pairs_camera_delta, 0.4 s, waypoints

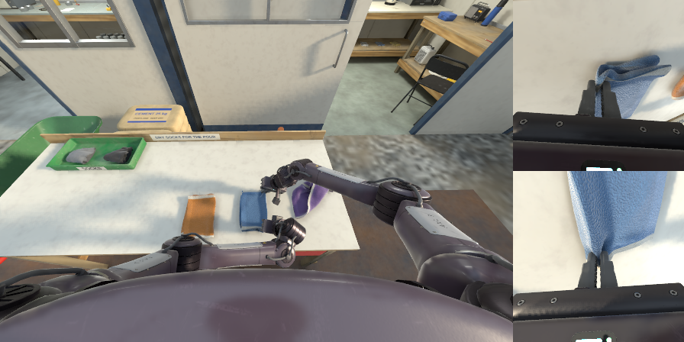R 39 99 844, -40 36 84, -91 -27 -31, 5. L 41 239 746, -37 21 91, -91 -27 -31, 8. Base. Head 0 54. Camera 1596, 0 -58 -81

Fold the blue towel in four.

R: position x=+2 y=-1 z=+0 rotation rx=-0.6 ry=-0.1 rz=-0.6 grip=+21 | L: position x=+2 y=-1 z=+0 rotation rx=-0.1 ry=+0.0 rz=+0.0 grip=+20 | base forward=+0 left=+0 turn_left=+0.0
